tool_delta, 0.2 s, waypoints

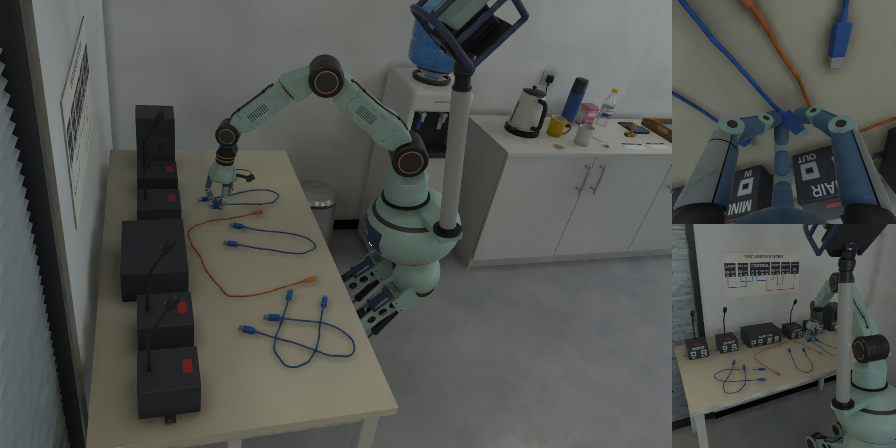R -241 1026 1632, -8 100 -5, -57 -9 -82, 11, tips 0 -12 145, 17 11 146, -9 1 143. Base. Camera 1821, 8 54 84, 99 -14 0

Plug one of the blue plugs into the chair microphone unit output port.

R459543499499505535489t500507496i486491493m509499495 B499500500
